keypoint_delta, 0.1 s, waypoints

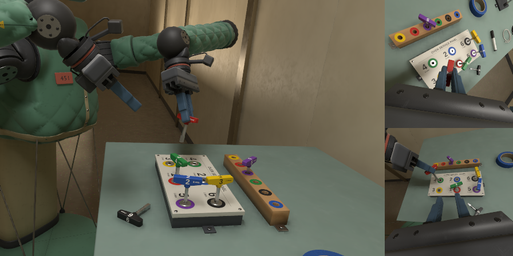R -113 145 636, 67 67 31, 42 0 -91, 30. L 9 198 758, 28 85 -45, -52 -26 -81, 12. Camera 361, 3 28 96, 99 -11 0

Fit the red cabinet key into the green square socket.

R493497487502507486496507484 L501515490531508536515498520
